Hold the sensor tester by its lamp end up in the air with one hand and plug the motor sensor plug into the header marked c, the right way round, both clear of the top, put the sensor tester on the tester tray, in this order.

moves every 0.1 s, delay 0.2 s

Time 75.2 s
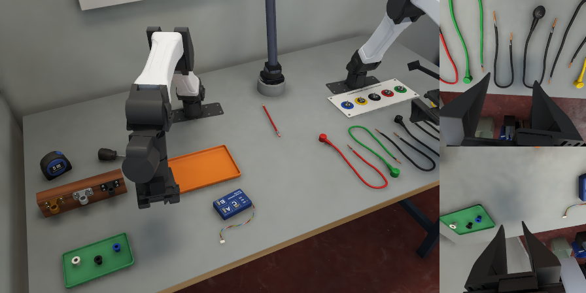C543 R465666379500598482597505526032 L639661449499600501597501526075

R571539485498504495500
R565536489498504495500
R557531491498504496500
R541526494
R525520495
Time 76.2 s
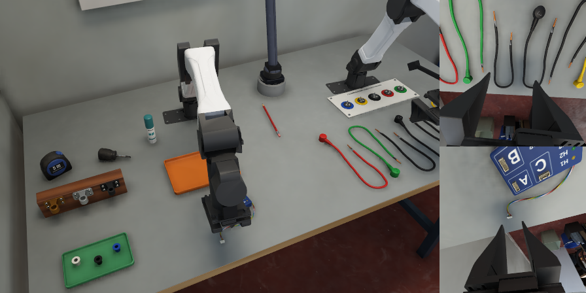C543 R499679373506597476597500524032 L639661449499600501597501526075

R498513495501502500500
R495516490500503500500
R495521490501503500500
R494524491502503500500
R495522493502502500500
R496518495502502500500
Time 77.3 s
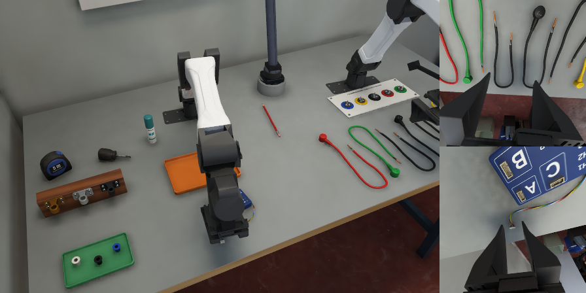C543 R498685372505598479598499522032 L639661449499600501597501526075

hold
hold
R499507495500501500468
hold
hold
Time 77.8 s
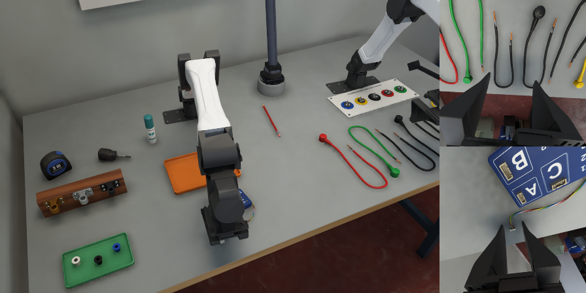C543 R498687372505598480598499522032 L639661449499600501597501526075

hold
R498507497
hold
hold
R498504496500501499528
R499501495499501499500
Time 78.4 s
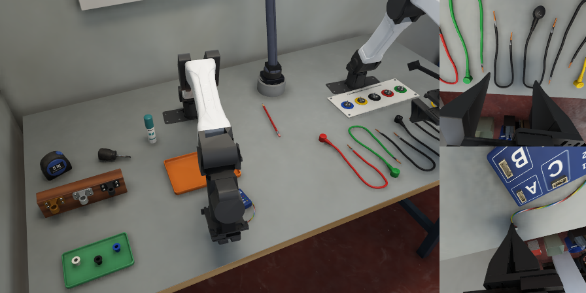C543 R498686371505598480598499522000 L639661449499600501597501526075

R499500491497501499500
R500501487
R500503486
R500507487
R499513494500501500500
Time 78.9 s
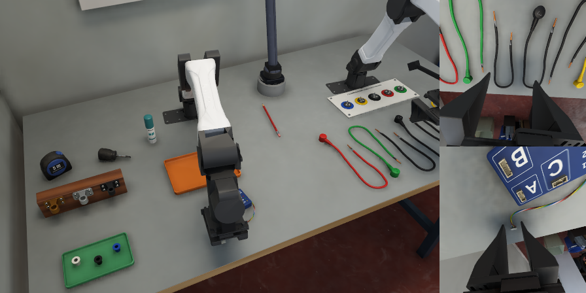C543 R498686370505598479598499522028 L639661449499600501597501526075

R498518498502501500500
hold
hold
R498512498
hold
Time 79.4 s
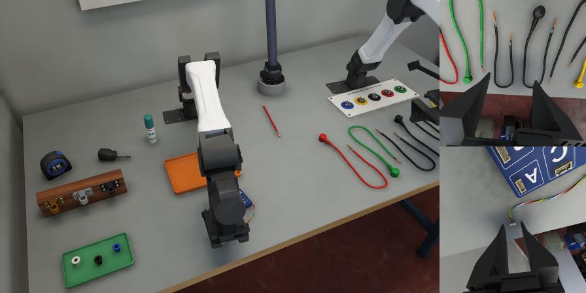C543 R498687369506597478598499522028 L639661449499600501597501526075

hold
R498512498501501500492
R498514499502501500472
hold
hold
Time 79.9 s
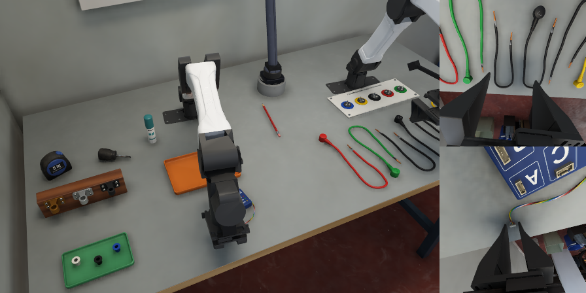C543 R499687369506597478598499522011 L639661449499600501597501526075

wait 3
R506488504500500500500
R517465510498498500500
R536461520498488500500
R554460530498477499500
R569463536497467498500
R573473544498460499500
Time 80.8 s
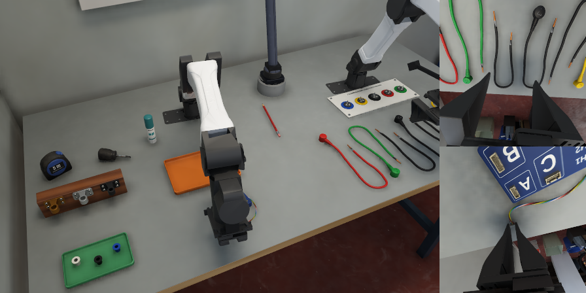C543 R502685371506598479597499525010 L639661449499600501597501526075

R569484550500458499500
R562491552501458500500
R557492552500458500500
R556490552498457499500
R554488554497456497500
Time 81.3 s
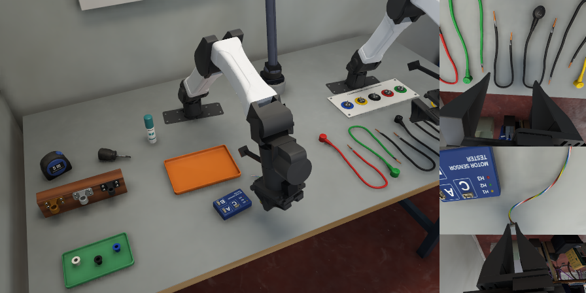C543 R528679388515598485576499565010 L639661449499600501597501526075

R552489556496456496500
R547490556496456496500
R542492555497458496500
R536493553497460496500
R532494550497462495500
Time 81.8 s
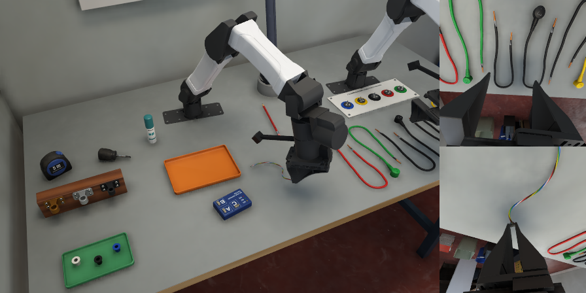C543 R546678411520598494535498594010 L639661449499600501597501526075

R526494549497465495500
R523495546498468495500
R520500538498473495500
R518508530498479495500
R513520520499486497500
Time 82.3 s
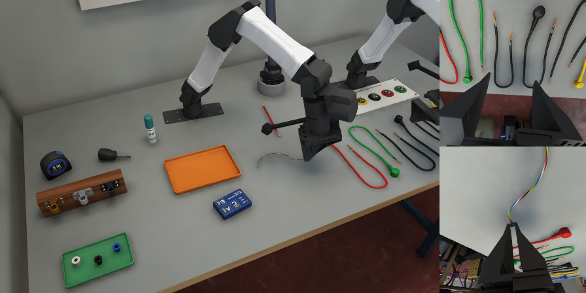C543 R556679432522598504490498599010 L639661449499600501597501526075

R509529512500493499500
R507528506
R506526502
R505523502
R503518503501499500520
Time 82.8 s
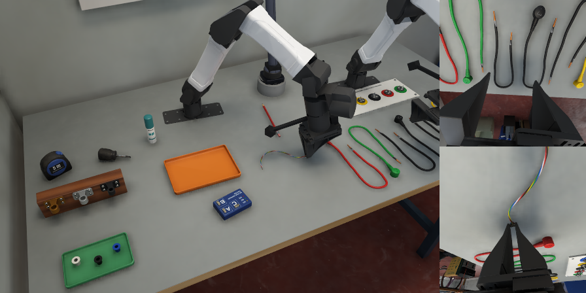C543 R559685437522597506480499598010 L639661449499600501597501526075

hold
R501515508
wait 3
R503485504502499499500
R502459497499499498500
R490448483495498501500
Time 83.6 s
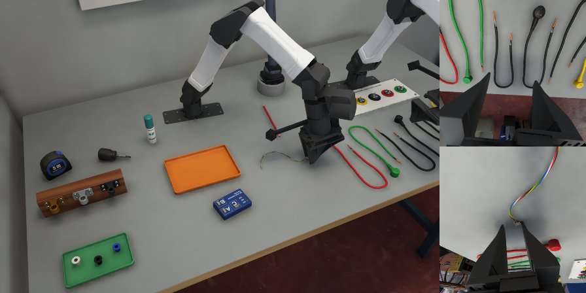C543 R559686435523597503480502598030 L639661449499600501597501526075

R475446466491495504540
R455464456489492510540
R435488450490491517539
R425506450492488522500
R424514453494486524500
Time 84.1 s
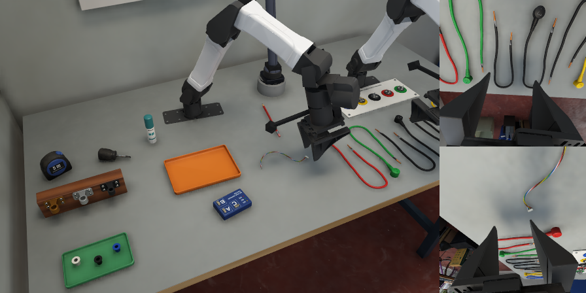C543 R555674427522598497478508597069 L639661449499600501597501526075

R425516459495483524500
R426515463497482524500
R426513465498482524500
R427509467500482524500
R434505471501483522500
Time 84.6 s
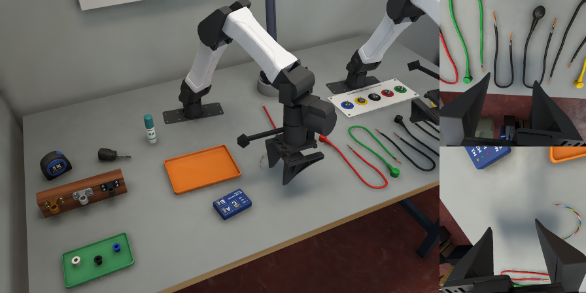C543 R528678409498599490463508593075 L639661449499600501597501526075

R444504478502484520500
R460504488
hold
R486505500
hold
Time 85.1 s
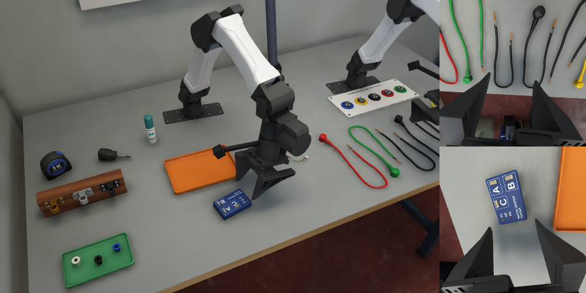C543 R511678400482598488451502587075 L639661449499600501597501526075

R494504500
R491504491502498503500
R489506483502497502500
R487512482503498503500
R489518485505498504500
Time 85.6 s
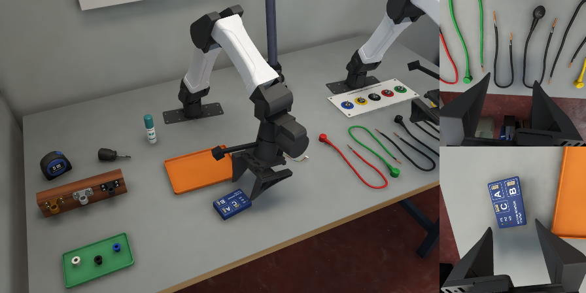C543 R509678399480597488448499585075 L639661449499600501597501526075

R493521492506498504500
R496522498506497504500
R497517500
hold
hold
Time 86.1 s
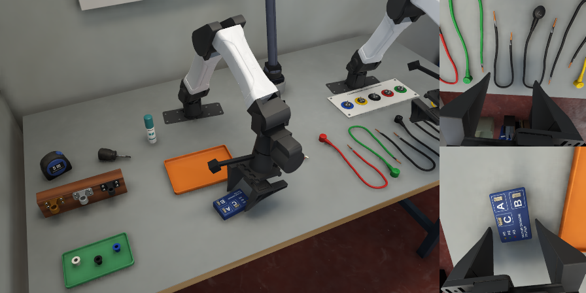C543 R506684396477597493447493584075 L639661449499600501597501526075

hold
R498506499501500502460
R498506499501500502460
R498506499501500502460
R498506498501500501490
R498506498501500501490
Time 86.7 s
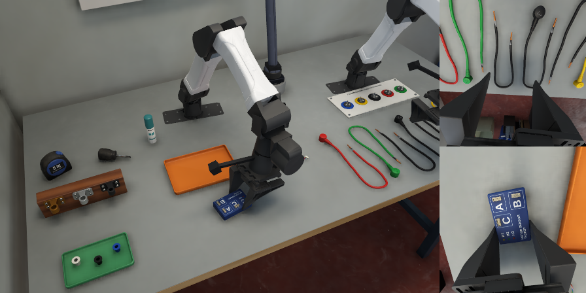C543 R506684397476597493446493584055 L639661449499600501597501526075

R498506498501500501490
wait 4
R499484496499500500500 L484508491499507500460
R500462494497500498500 L468515482498514501460
R500445498496499494500 L449521474497522501466
R501432503494499487500 L435526470496527501500
R503428509489497479500 L430529471495529501500
R506430512485496472500 L431528473494529501500
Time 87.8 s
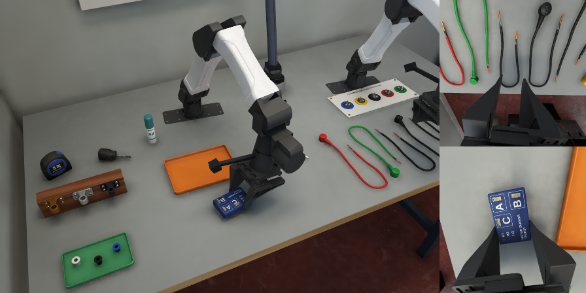C543 R507679396478597493446494584054 L631663445499600499599502514028

R508438516482494469500 L431526478493528501500
R511449520481493468500 L430526482494528501500
R514455518480491468500 L428526488494527501500
R516456515479490469500 L427526493494527501500
R516458511479489472500 L426526497494527502500
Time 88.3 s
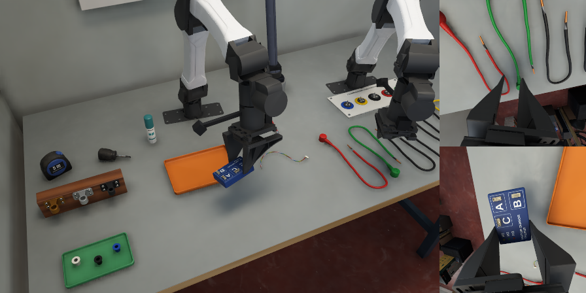C543 R507656403508596475446525580054 L604670437496600491598502479028

R515461507480490476500 L426526501495526502500
R513472502485492483500 L428526505495526502500
L430526509495524502500
R508490495493496494500 L437524510496522502500
L448520510496518502500
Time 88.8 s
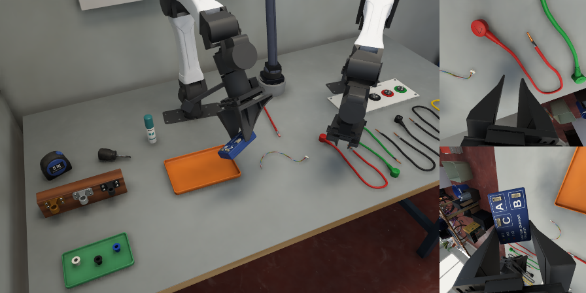C543 R510644409536584459451554568054 L576676438490599486586501449028

L466517506498512501500
L482514503499507500500
L493511500
R501494496
L499510498501502499500
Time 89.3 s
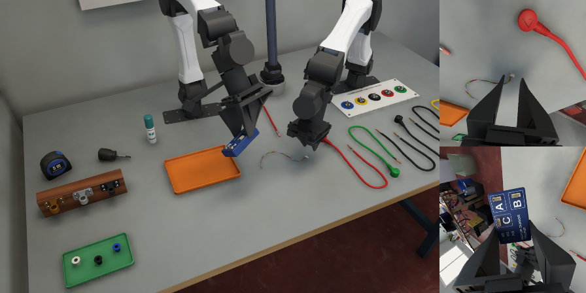C543 R511644409539582459451557566054 L560679441485598484575500434028

L494511492499505499500
L488512485498508500500
L485514479497510500500
L483514477496511500500
L487516483498510499500
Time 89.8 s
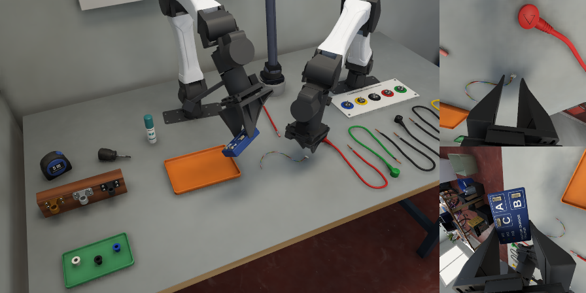C543 R511644409539582459451557566054 L559681439485598484573499431028

L491518490
L494518496501506498500
L496518499502504498500
L496516499502503498500
L497517499
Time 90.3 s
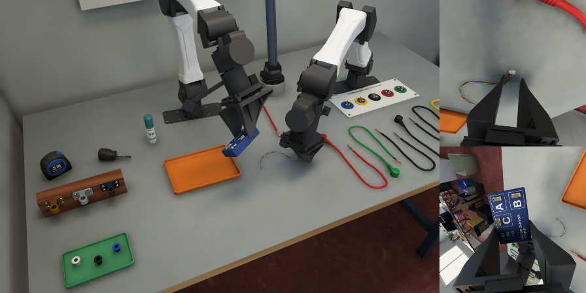C543 R511644409539582459451557566054 L556685436485598484568498427028

L497517500502502499500
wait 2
L494494496497501502500
L492475494494501504500
L494476499495501503500
L496482504496501502500
L497484505497501502500
L499490506498501501500
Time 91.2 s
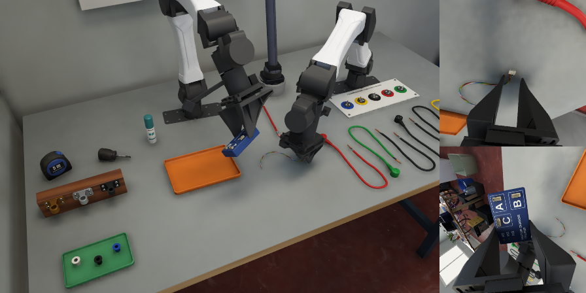C543 R511644409539582459451557566054 L556684435485598484568498427028

L500501505501501499500
L500510505502501498500
L500513504503501498500
L500515505
L501518505504501497500
L501520505
L502522506505501497500
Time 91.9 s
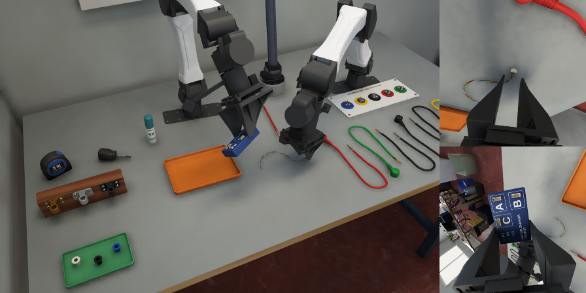C543 R511644409539582459451557566054 L556683437485597483567498426028

L502521506
L501518505504501497500
hold
hold
L504521507505500497491
L506524510506500496472
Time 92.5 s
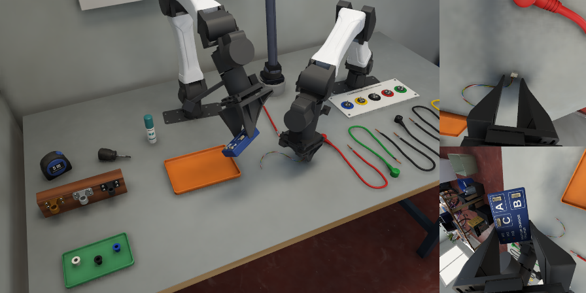C543 R511644409539582459451557566054 L556685437486598485567498426028

L507525510
hold
hold
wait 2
L506516504503500497519
L502506501501500499500
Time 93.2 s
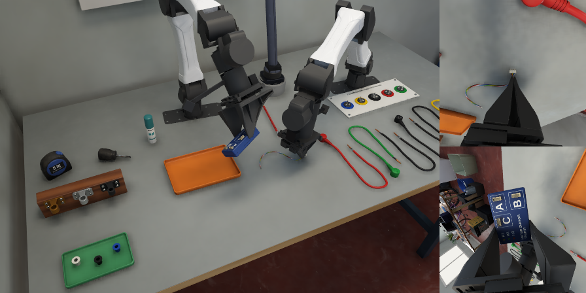C543 R511644409539582459451557566054 L555685438485598486567500426001

L496492502500500503500
L495481501498499505500
L498482504500493506500
L500486507504486507500
L502489508504486507500
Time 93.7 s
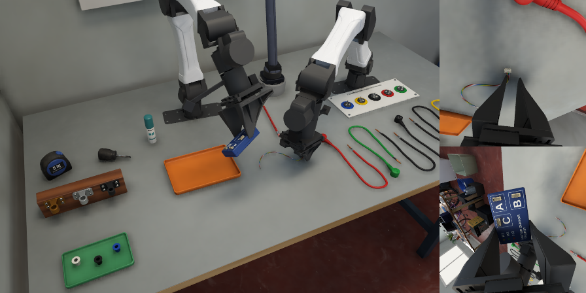C543 R511644409539582459451557566054 L556684437485598484567498426020

L502494508504488505500
L505502507505492502500
L503508505505495501500
L502510504504497500500
L502512505504497499500
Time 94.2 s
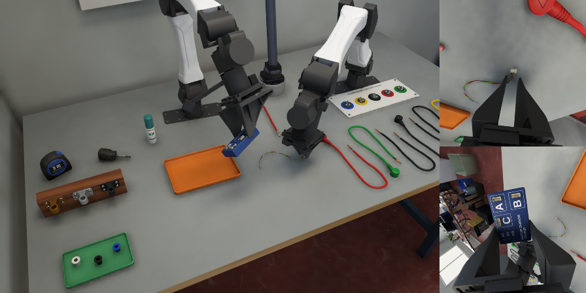C543 R511644409539582459451557566054 L557683438483598486575503434020

L503515505505498499500
L504517506505498498500
L504519507506498498500
L504520507
L504519506
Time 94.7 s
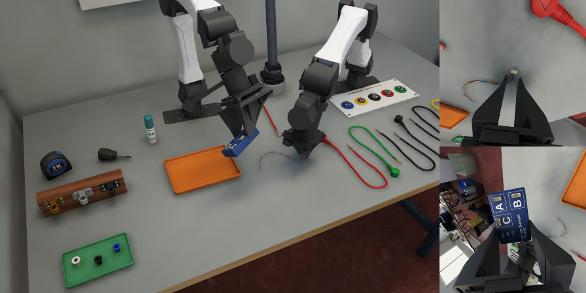C543 R511644409539582459451557566054 L556684439483598487576505435020

L504516506505498498500
hold
hold
L505518506505499497495
L506520507505500496490
hold
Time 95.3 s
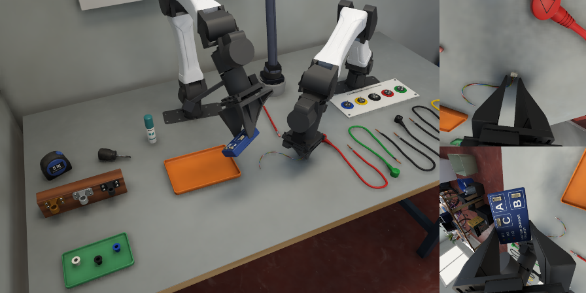C543 R511644409539582459451557566054 L557685439484598488576504435017

hold
L505521508
L505521508506500497491
hold
hold
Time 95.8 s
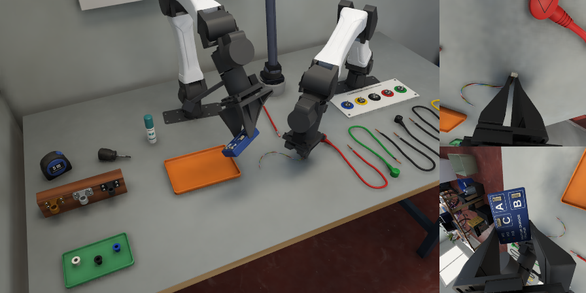C543 R511644409539582459451557566054 L557685439484598487576504435007

hold
R513497505496495499500 L501489504503501500500
R526500514496491500500 L500461500500502503500
R543504526496485500500 L505441503503507509500
R554507536496481500500 L511433508506513516500
R556507542496480499500 L519432515509518524500
R554506546495480499500 L525434521509521531500
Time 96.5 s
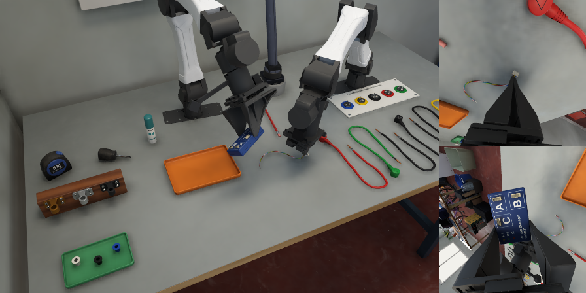C543 R518646414542583463444556561054 L557679438482598488574506434001

R550506548495480498500 L524437523507524536500
R547505550495480498500 L517439525504525539500
R543505551495480497500 L510442527500525540500
R540505553495480497500 L504443526497523541500
R536504554495480497500 L502443524493520540500
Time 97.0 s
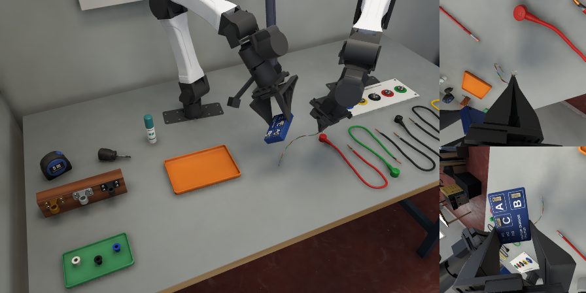C543 R538651434550583476428555541054 L567658441450587501554532422001

R532503553496481497500 L501443520490517539500
R528502549496483497500 L498446515487513536500
R526500543496484496500 L495451511486510532500
R530494531497487497500 L487465511489508525500
R534486518499489498500 L480480511493506518500
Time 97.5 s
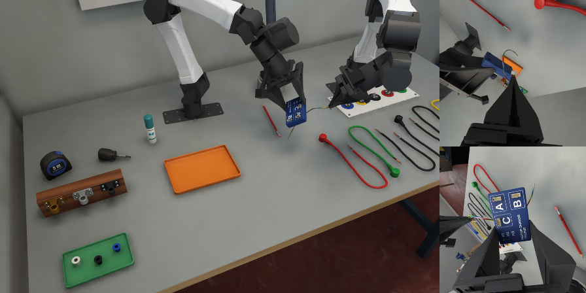C543 R549655454554583489419555520054 L570643445423563507527542413000

R536480502 L479493509495504511500
R536474491499496498500 L481501506496502505500
R530473488 L485501504
R522479490
R513487492
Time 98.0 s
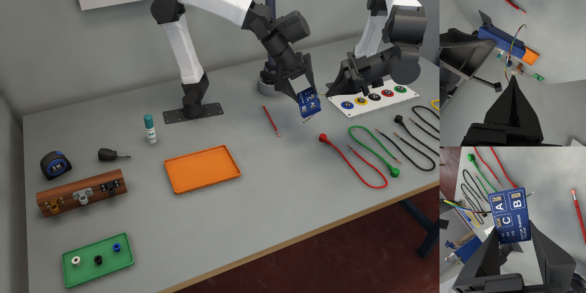C543 R560653461555583496417555510054 L566638449413548508514540409000

hold
hold
hold
hold
hold
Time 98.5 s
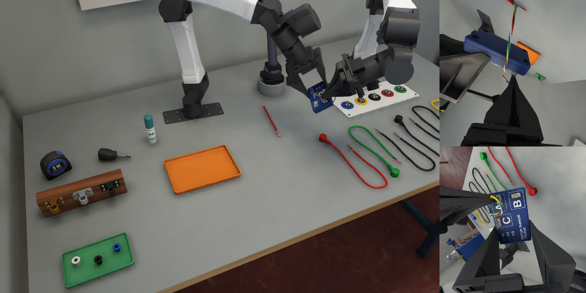C543 R564649459556583496417556509054 L564639448412548507513538409000

hold
hold
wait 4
R493507503499500498500
R481518507498502497500
R468527499498507497500
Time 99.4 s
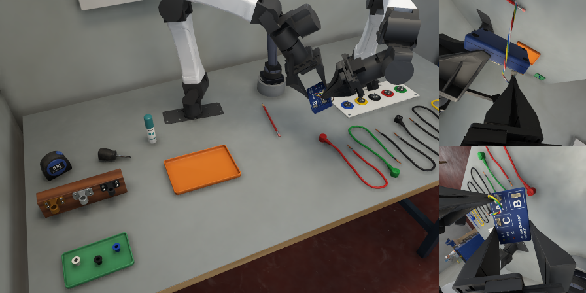C543 R564649459555583496417555509054 L564639448412548507513538408000

R460528485499513498500
R468512462499518497500
R478497442498521496500 L499493502
R479487429497523495500 L505491495500499498500
R476483427497523496500 L509491489502498494500
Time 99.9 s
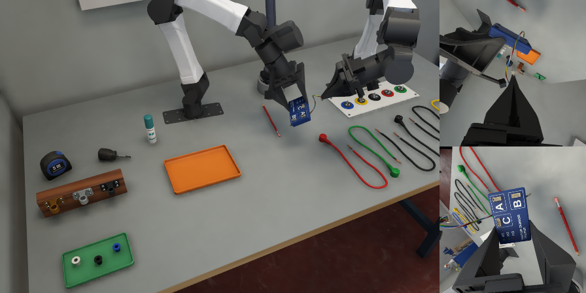C543 R550660454551585491417552521054 L564639448412548507513538408000

R471482428497523496500 L506500489506496485500
R466481430497523497500 L500517492510494474500
R458483434498522497500 L497537500514490465500
R452485440499521498500 L494547504516487459500
R448486446499520499500 L491548500512483458500
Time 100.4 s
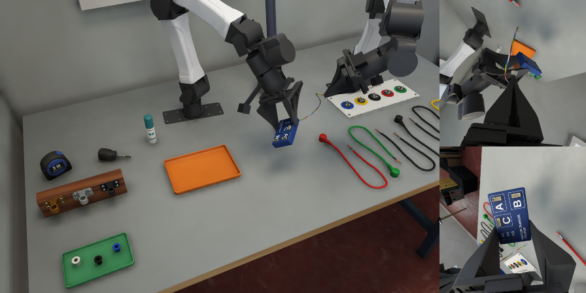C543 R538657430548584474428554543054 L565636444417556505519536409000

R447486452500519500500 L490546491505479458500
R449486458500518500500 L486546484499475459500
R451487463500517500500 L479548481494472460500
R454488468499515499500 L471551479489471464500
R457489473499513500500 L468554481487472468500
